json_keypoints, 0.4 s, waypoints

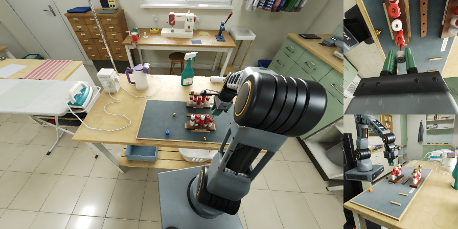R 408 -149 169, 3 13 -99, 98 -22 0, 22. Base. Camera 15 154 672, 63 -10 -77, -16 -99 0
{"arm": {"points": [403.9, -165.1, 287.7, 387.3, -144.4, 168.8, 428.5, -153.5, 169.0]}, "base": [0.0, 0.0, 0.000]}

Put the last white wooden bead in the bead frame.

{"arm": {"points": [402.9, -165.0, 276.8, 397.1, -146.7, 157.9, 416.6, -151.0, 158.0]}, "base": [0.1, 0.0, 0.000]}
